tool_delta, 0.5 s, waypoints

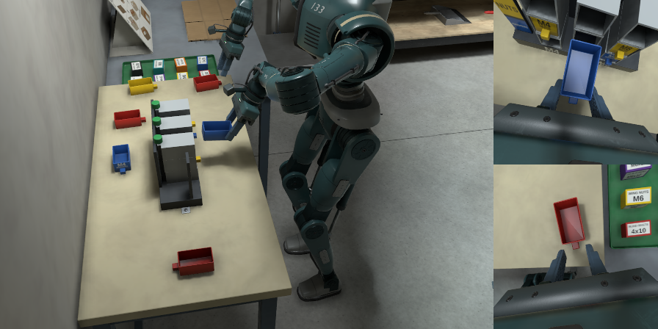R -89 934 1563, -35 93 -12, -32 0 95, 38. L -53 884 1136, -52 85 -10, -19 0 98, 48. Base. Camera 1875, 0 67 74, 100 0 0

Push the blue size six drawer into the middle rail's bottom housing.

R500500500 L477500565499503503490 B500500500
